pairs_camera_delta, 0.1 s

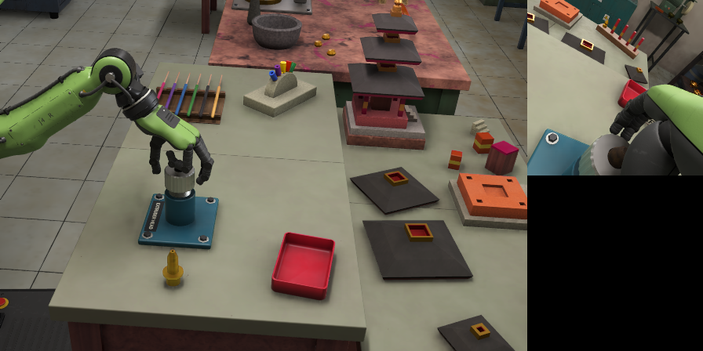R -155 -7 1165, -5 82 56, 98 16 -15, 71, tips 16 2 124, 23 88 125, 7 88 125, -10 40 66. Base. Camera 749, 6 -84 -54

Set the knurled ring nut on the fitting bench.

position x=-1 y=-1 z=+1 rotation rx=+1.0 ry=+1.4 rz=+0.7 grip=-16 thumb thumb_x=-1 thumb_y=+5 thumb_z=+0 index index_x=+0 index_y=-3 index_z=+0 middle middle_x=+0 middle_y=-3 middle_z=+0 ring ring_x=+0 ring_y=+1 ring_z=+0 | base forward=+0 left=+0 turn_left=+0.0
